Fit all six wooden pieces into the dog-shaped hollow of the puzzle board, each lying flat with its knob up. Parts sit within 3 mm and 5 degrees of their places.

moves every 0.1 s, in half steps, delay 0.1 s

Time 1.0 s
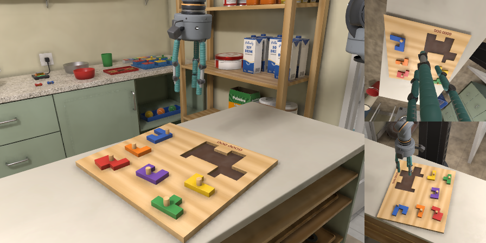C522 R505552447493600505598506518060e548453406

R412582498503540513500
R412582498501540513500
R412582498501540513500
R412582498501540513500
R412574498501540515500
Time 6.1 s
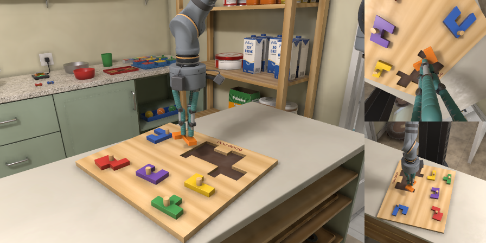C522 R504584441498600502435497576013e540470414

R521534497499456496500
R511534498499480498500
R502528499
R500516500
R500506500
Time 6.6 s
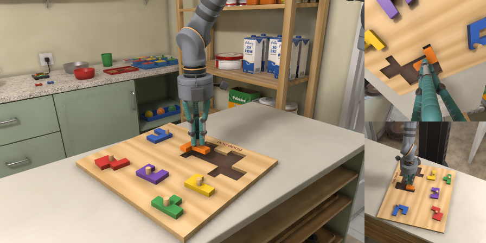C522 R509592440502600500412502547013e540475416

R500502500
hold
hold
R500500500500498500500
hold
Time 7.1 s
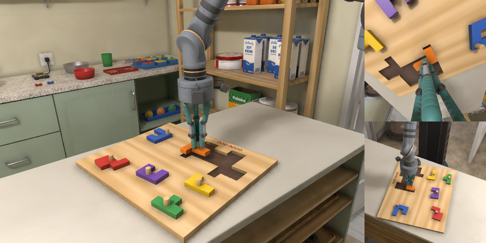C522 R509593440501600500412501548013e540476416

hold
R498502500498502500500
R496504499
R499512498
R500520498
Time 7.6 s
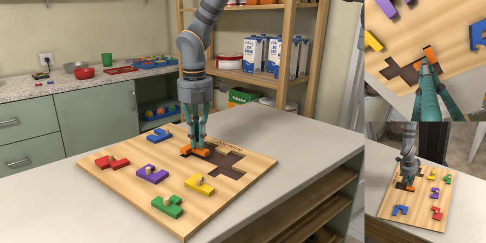C522 R509594440502600499412502547013e540477417

R498520500
R496516501
R498510500
hold
hold
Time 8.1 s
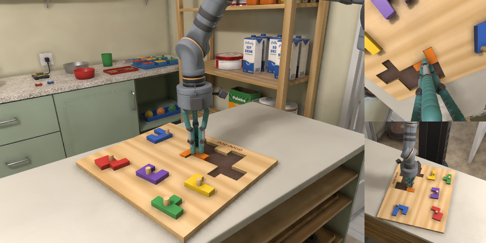C522 R509598440502600499412502548013e538480417

R500500500498500500539
hold
R500496500
R500490500
R500480500
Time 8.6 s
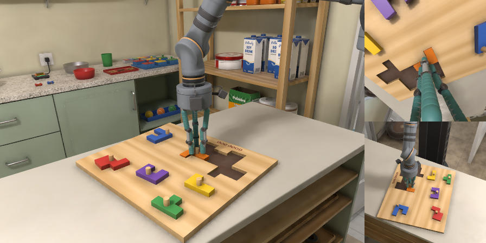C522 R508598440502600499412502548028e538480417

R499470498
R488458489
R473454475502498500500
R449470453502496500500
R429490434500494500500
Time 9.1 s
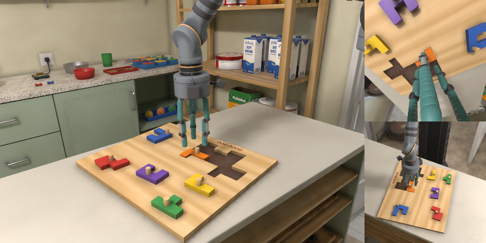C522 R506589437501600499412502547052e539473414

R417504425500492500500
R415506425501492502500
R417508425501494502500
R424510431501496502500
R440510449501496502500
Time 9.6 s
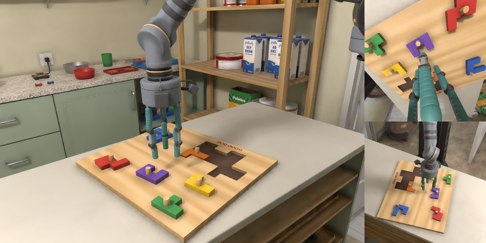C522 R484588418501600500409501542052e525477399

R462508469
R485506486
hold
R500502500
hold
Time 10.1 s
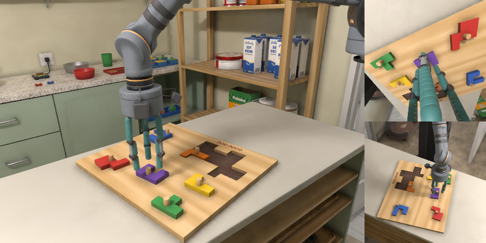C522 R475590410500600501408500540052e520481393

R500500500500498500500
hold
hold
R498516500500500500460
R496532499500500500460
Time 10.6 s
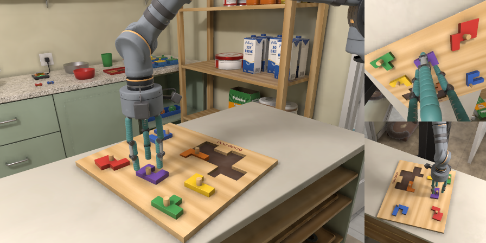C522 R475590409500600501408499539052e520481393

R496530499500500500460
R500516502500500500460
R500506502500500500463
hold
hold
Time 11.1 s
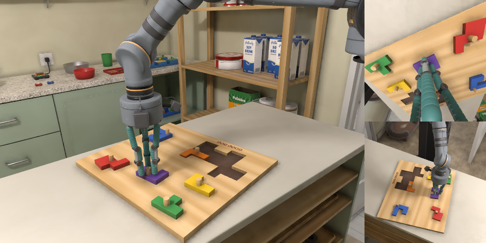C522 R475596410500600501408500539020e518486393

hold
R503486503500504502500
R508472508500510502500
R524452528500528500500
R542442547500552498500
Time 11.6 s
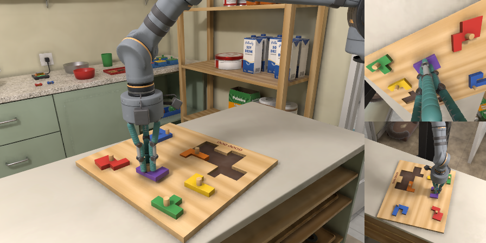C522 R475593410499600501410499543013e520483394

R559448565500570498500
R567464575500580500500
R570484580498584500500
R570496580498586500500
R568500579500586498500
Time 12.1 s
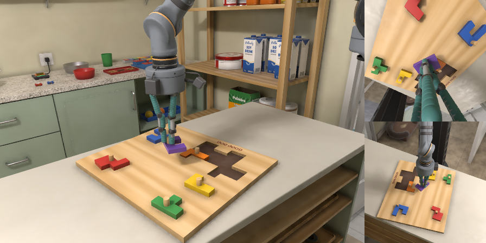C522 R489582426499600501447499585013e531471405

R568502577502586499500
R567510575502584499500
R561520572500576500500
R547532554500558500500
R529540535502538500500
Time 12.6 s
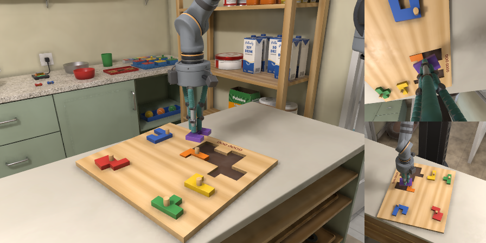C522 R509584449501600500531499595013e542472418

R511542515502518500500
R501536502
R500522500
R500508500
hold
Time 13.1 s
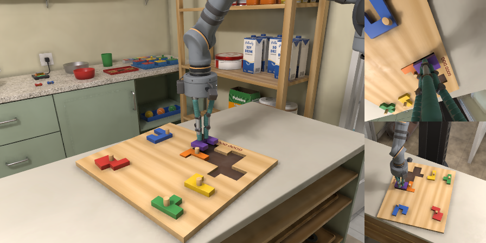C522 R513594454500600501548499588013e542479423

hold
R500502500
hold
R500500500
hold
hold
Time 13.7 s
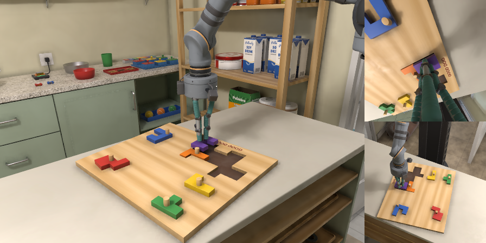C522 R513594454500600501548499588013e542479423

hold
R500500498
R500502498
R500508498
R500514500
R498516500
R498516501
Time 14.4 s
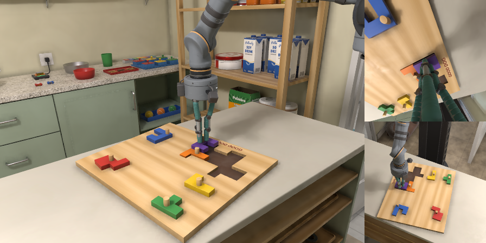C522 R513596453500600501548499588013e542480423

R500510500
hold
hold
R500498500500500500527
hold
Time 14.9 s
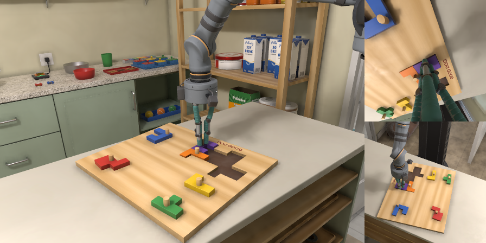C522 R513598453500600501548499588013e542482423

R500496500
R500490500
R500478500
R498468500
R485458494501496502500
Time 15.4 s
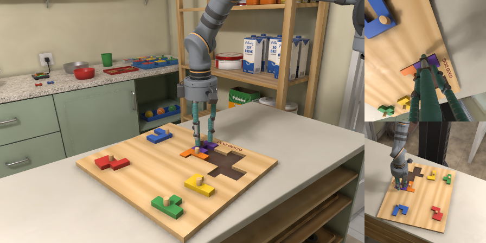C522 R513596453500600501548499588040e542480423

R466454486501490502500
R434468474503482505500
R409488467506476510500
R397500459508472510500
R393502459508470510500
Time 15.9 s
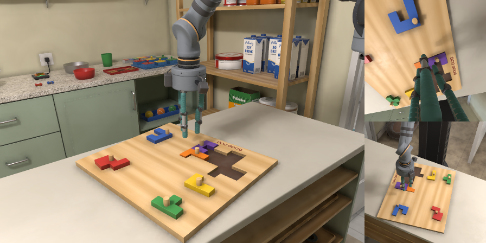C522 R500587448495600504536498593040e538475416

R391500458508470510500
R393500459509470512500
R392502460511470513500
R392506460512470511500
R394510461512470509500
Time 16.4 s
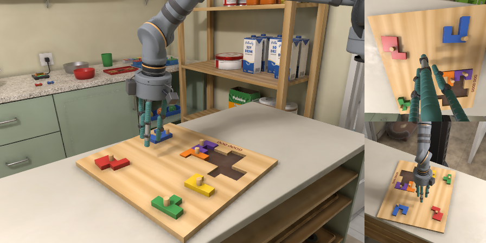C522 R473587438485599508511493599040e525483405

R401512465510472509500
R426510475508480508500
R452506485507488506500
R479504495
R494504501
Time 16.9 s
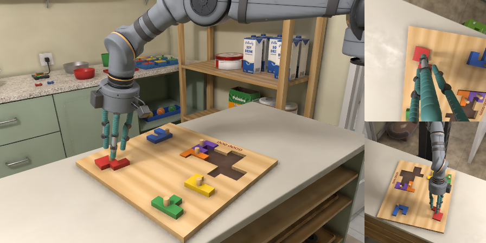C522 R448589428476596513488484598040e515497395

hold
R500502502
hold
hold
R498512501500500500481
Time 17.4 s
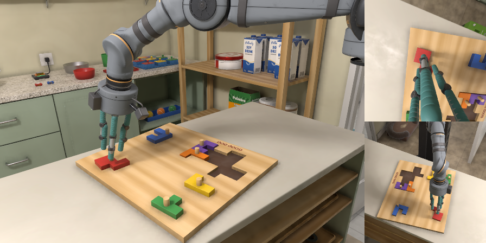C522 R447590428475596513488483598040e515498395

R495524505
R495526505
R495520505
R496512501
R498506501
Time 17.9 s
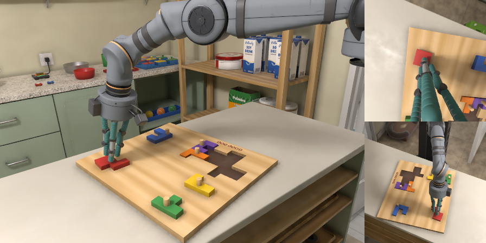C522 R446595429476596513488483598021e515505395

hold
hold
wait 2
R500500500500500500479
hold
hold
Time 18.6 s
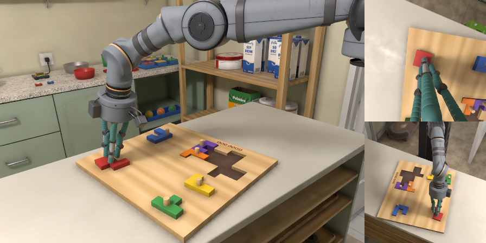C522 R446596429475596513488483598021e514507395

hold
hold
hold
R498494500
R498482500
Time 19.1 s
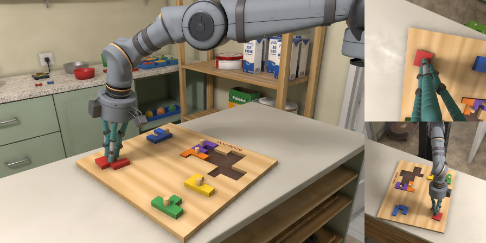C522 R446596429476596513488483598014e514507395

R507464497498508501500
R522444495494522501500
R547440492487544501500
R575452487479572501500
R593472481475590502500
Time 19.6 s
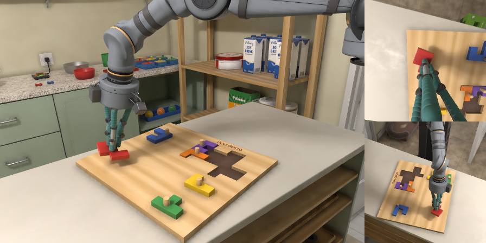C522 R448586429476596513500486599013e517490396

R600490478473598500500
R602500478474602498500
R602502478476604497500
R602502478479604495500
R602502478481604495500
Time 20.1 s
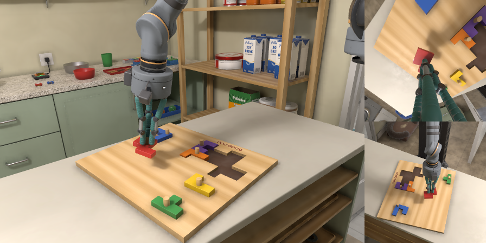C522 R476581423484598509582508556013e527468397

R602502478483604494500
R602502478485604494500
R600502478487604493500
R599500480488604491500
R597504480490602489500
